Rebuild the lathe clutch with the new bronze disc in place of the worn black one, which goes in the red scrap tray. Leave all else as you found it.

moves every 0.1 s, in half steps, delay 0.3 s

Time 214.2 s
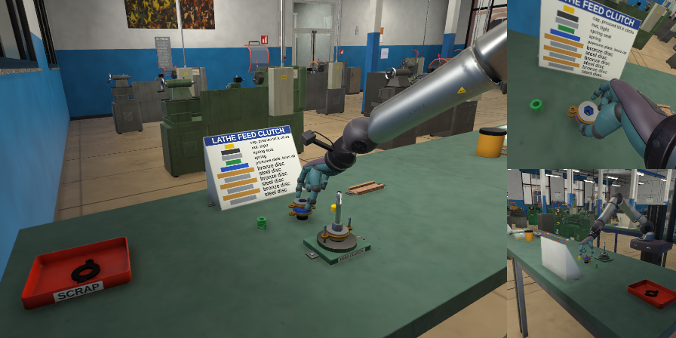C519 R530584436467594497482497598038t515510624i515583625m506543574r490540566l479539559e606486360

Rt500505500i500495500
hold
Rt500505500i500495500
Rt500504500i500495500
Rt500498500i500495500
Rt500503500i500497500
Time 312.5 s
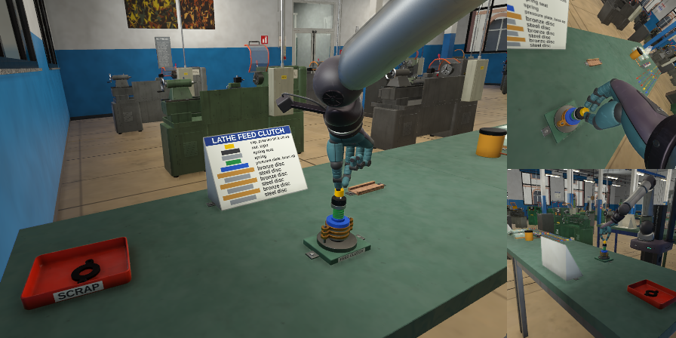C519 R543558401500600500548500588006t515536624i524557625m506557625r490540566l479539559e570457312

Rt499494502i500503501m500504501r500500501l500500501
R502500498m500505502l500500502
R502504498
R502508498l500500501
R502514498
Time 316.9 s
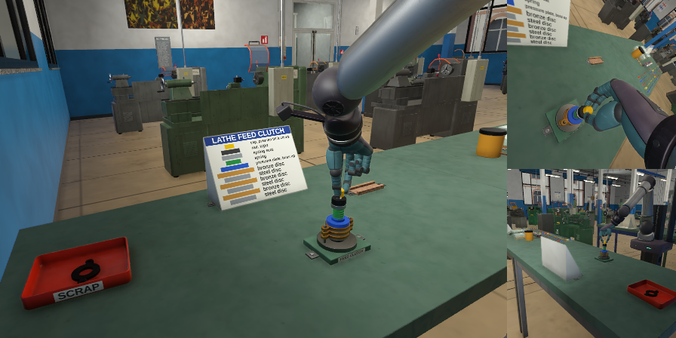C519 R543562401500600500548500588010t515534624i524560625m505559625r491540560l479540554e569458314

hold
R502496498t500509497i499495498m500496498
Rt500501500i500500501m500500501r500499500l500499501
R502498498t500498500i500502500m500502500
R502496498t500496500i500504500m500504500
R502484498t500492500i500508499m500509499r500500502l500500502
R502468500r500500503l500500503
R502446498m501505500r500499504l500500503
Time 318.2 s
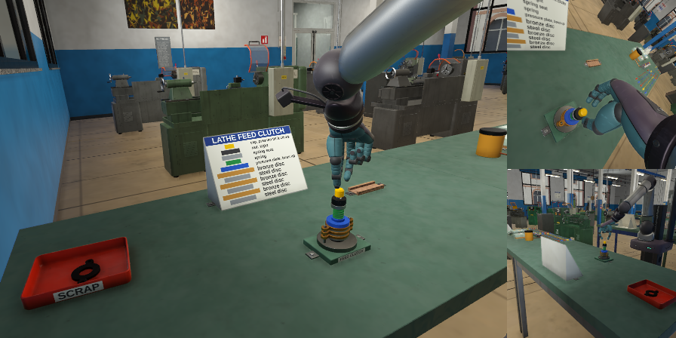C519 R543554401500600500548500588029t515525624i524569625m506569625r490539562l478540556e572457310

R506446488r500500501l501499501
R504470494
hold
R502496500
Rl500500501
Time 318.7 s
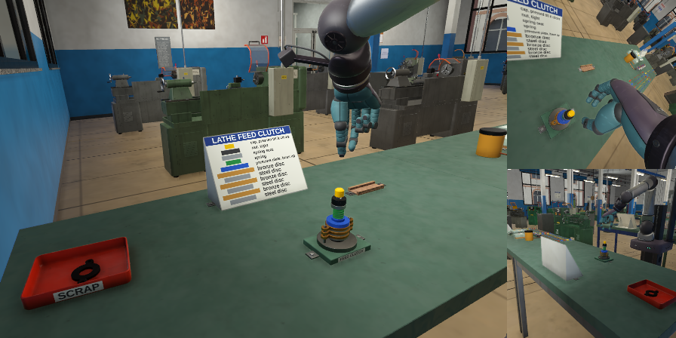C519 R544538399500600500548500588030t515524624i524569625m506569625r490540566l478540559e578456303

hold
R502498498
hold
hold
hold
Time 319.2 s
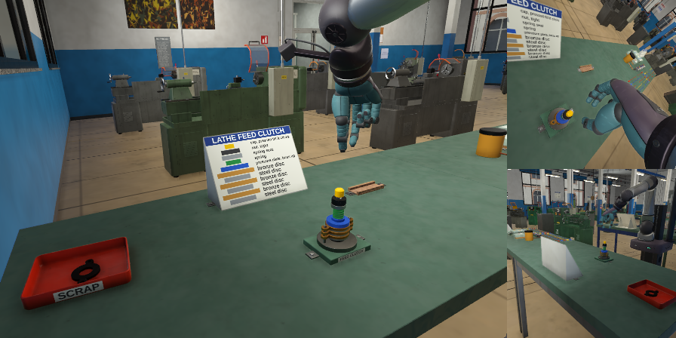C519 R544537399500600500548500588030t515524624i524569625m506569625r490540566l479539560e579456303

hold
hold
hold
hold
hold
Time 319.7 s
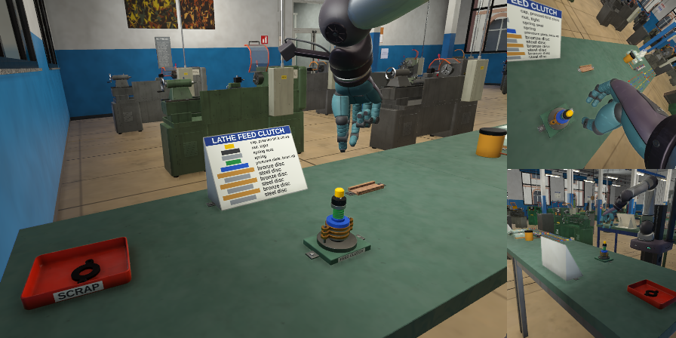C519 R544536399500600500548500588030t515524624i524569625m506569625r490540566l478539560e579456303

done
